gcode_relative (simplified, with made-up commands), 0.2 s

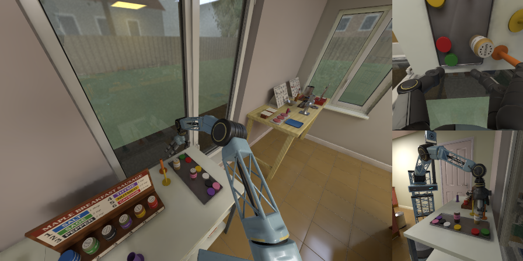R 823 486 154, 6 11 -99, -70 71 4, 59, tips 0 -42 176, 30 125 157, 0 40 178, -30 124 157. Base. Camera 27 219 928, 81 14 -57, 17 -99 0

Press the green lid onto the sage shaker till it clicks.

G91 G1 X23.5 Y4.5 Z-37.9 A-0.3 B0.5 C-2.4 S58.9
